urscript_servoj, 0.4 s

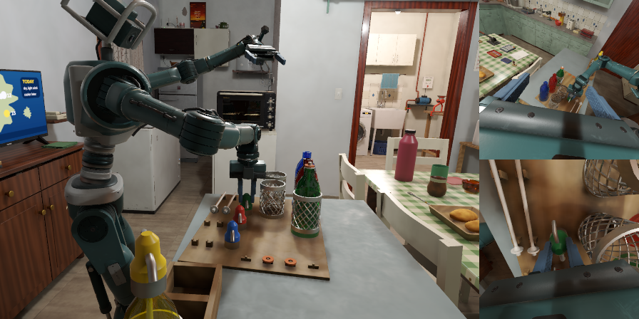R joints 67 59 -82 110 -105 83 -21, 415 -264 60, 0 1 -100, 95 -31 0, 27. L joints 104 13 -70 38 -40 80 -58, 596 -9 500, -4 -93 -37, -100 4 0, 110. Torso joints 480. Base. Camera 37 -1167 421, 35 91 -23, 93 -36 2
servoj([1.1767, 1.0309, -1.4363, 1.9223, -1.8253, 1.4454, -0.3608]) # right
rq_move(193) # right
servoj([1.8134, 0.2282, -1.2250, 0.6553, -0.6904, 1.4019, -1.0174]) # left
rq_move(0) # left
set_torso([0.480])
set_base([0.000, 0.000, 0.0000])

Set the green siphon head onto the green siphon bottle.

servoj([1.2679, 1.0946, -1.3758, 1.9832, -1.7210, 1.5542, -0.5309]) # right
rq_move(218) # right
servoj([1.8137, 0.2286, -1.2254, 0.6572, -0.6906, 1.4012, -1.0157]) # left
